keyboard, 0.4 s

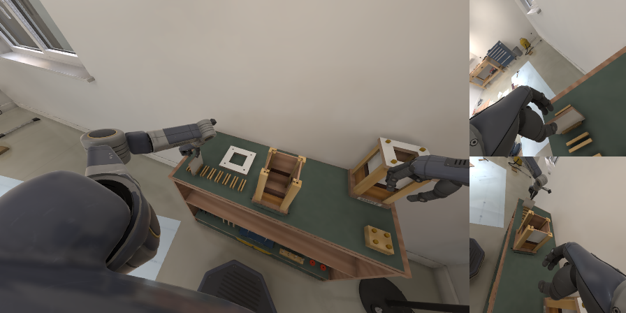R 433 366 192, 0 100 -1, -63 1 77, 28, tips 14 25 125, 24 68 125, 6 69 125, -10 40 66, -21 39 59. L -211 600 523, 0 100 0, 92 0 -40, 23, tips 15 -28 125, 24 -66 126, 6 -66 126, -10 -40 66, -21 -39 59. Base. Camera 752, 0 76 65, 100 0 0

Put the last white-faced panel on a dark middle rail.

R> x1 L> d2 f27 x19 thumb 0 -11 -1 index 0 13 -1 middle 0 10 -1
